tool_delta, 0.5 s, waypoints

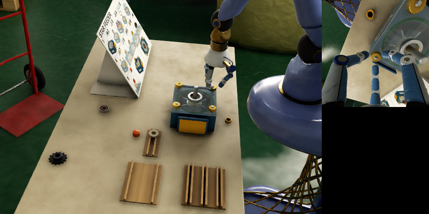R 228 869 1270, 0 100 -1, -100 0 5, 35, tips 0 -25 146, 22 13 147, -22 13 146. Base. Camera 980, 3 61 79, 100 -4 0

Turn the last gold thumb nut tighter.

R500502521500499500500t500500500i500500500m500501500
